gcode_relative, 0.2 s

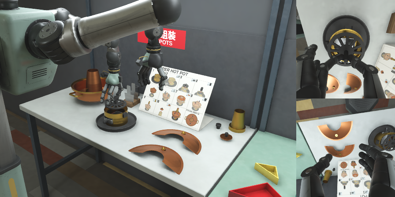R 463 -328 327, 1 1 -100, 5 100 1, 69, tips 0 -44 145, 23 43 147, 0 42 147, -23 43 147. L 537 -22 156, -1 0 -100, 100 -3 -1, 8, tips 0 14 145, 23 -78 145, 0 -11 147, -23 -78 145. Base. Camera -437 -977 748, 73 55 -40, 60 -80 1

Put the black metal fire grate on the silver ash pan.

T1 G91 G1 X0.0 Y0.0 Z0.0 A0.0 B0.0 C0.0 S70.0
T2 G91 G1 X1.1 Y2.0 Z-14.0 A0.0 B0.4 C0.0 S0.0
